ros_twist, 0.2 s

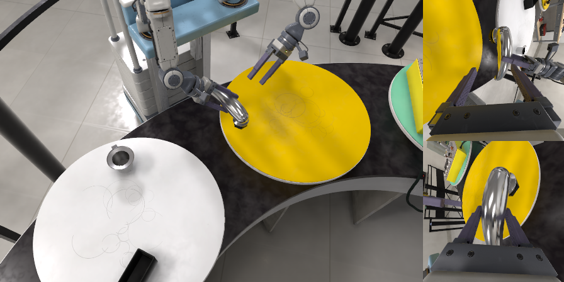R 702 -124 248, 37 69 -62, 11 -69 -71, 51. L 700 -11 304, 2 -72 -70, 0 -70 72, 80. Camera 1213 -550 1085, -43 29 -86, 55 83 1

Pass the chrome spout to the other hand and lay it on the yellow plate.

right_twist: {linear: {x: -0.010, y: 0.124, z: 0.006}, angular: {x: 0.00, y: -0.02, z: 0.33}}
right_gripper: {position: 0.041}
left_twist: {linear: {x: 0.017, y: -0.019, z: 0.001}, angular: {x: 0.00, y: 0.13, z: 0.05}}
left_gripper: {position: 0.080}
